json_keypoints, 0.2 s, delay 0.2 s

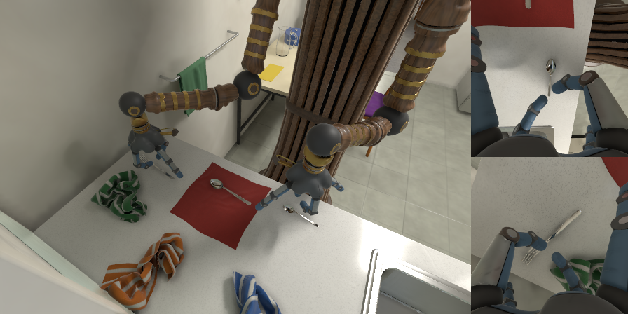R 634 -400 958, 0 0 -100, 100 5 0, 21, tips 0 -21 163, 146 0 158, 0 20 163, -145 0 158. L 468 164 1009, 0 0 -100, -62 -79 0, 20, tips 0 20 163, 146 0 157, 0 -19 163, -146 0 157. Camera 936 250 1701, -53 -40 -75, -61 79 0
{"right": {"points": [634.2, -400.1, 1078.1, 613.7, -400.7, 958.1, 654.8, -398.8, 958.1], "thumb": [0.0, -21.0, 162.9], "index": [145.5, 0.2, 157.8], "middle": [0.2, 19.8, 162.9], "ring": [-145.5, 0.0, 157.8]}, "left": {"points": [468.2, 164.4, 1128.6, 455.5, 148.8, 1008.7, 480.1, 180.2, 1008.6], "thumb": [0.0, 20.0, 163.3], "index": [146.0, 0.0, 157.2], "middle": [0.0, -19.4, 162.8], "ring": [-145.7, 0.0, 157.4]}}

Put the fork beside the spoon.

{"right": {"points": [634.3, -400.5, 1059.2, 614.3, -401.1, 939.2, 654.3, -399.2, 939.2], "thumb": [0.0, -20.2, 162.9], "index": [145.9, 0.2, 157.6], "middle": [0.2, 19.6, 163.0], "ring": [-146.5, 0.0, 157.8]}, "left": {"points": [468.1, 164.2, 1128.6, 455.6, 148.7, 1008.6, 480.2, 180.1, 1008.6], "thumb": [0.0, 20.0, 163.4], "index": [146.1, 0.0, 157.2], "middle": [0.0, -19.6, 163.0], "ring": [-145.5, 0.0, 157.7]}}
